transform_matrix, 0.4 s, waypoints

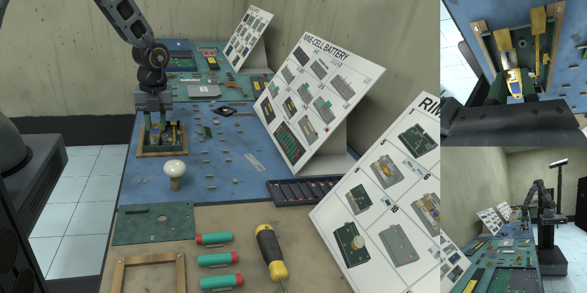R 258 -320 854, -1 0 -100, 0 -100 0, 27. Base. Camera -488 -370 1225, 85 -15 -51, -15 -99 4
matrix: 1.000 0.002 -0.005 0.258 0.002 -1.000 0.004 -0.320 -0.005 -0.004 -1.000 0.854; gripper: 0.027
base: 0.000 0.000 0.000

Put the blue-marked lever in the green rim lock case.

matrix: 1.000 -0.013 -0.007 0.279 -0.013 -1.000 0.004 -0.317 -0.007 -0.004 -1.000 0.852; gripper: 0.018
